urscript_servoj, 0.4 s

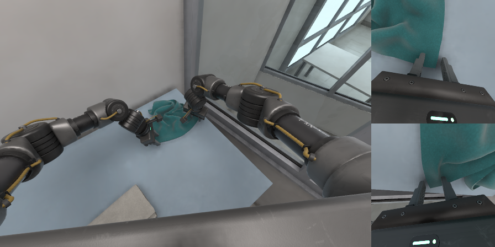R joints 62 2 -83 39 -60 -32 -30, 640 -115 822, 23 -9 -97, 54 84 5, 39. L joints 54 21 -79 75 -58 -21 45, 530 89 822, 10 -33 -94, -99 -13 -6, 39. Torso joints 866. Base. Head -6 56. Camera 121 -7 1550, 55 -6 -83, -10 -99 0
servoj([1.0839, 0.0322, -1.4485, 0.6770, -1.0544, -0.5661, -0.5207]) # right
rq_move(165) # right
servoj([0.9378, 0.3724, -1.3778, 1.3167, -1.0051, -0.3602, 0.7892]) # left
rq_move(165) # left
set_torso([0.866])
set_base([0.000, 0.000, 0.0000])
set_head([-0.1036, 0.9791])

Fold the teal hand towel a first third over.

servoj([1.0801, 0.0215, -1.4540, 0.6472, -1.0372, -0.5554, -0.5402]) # right
servoj([0.9317, 0.3653, -1.3814, 1.3010, -0.9935, -0.3593, 0.7778]) # left
set_base([0.000, 0.000, 0.0001])
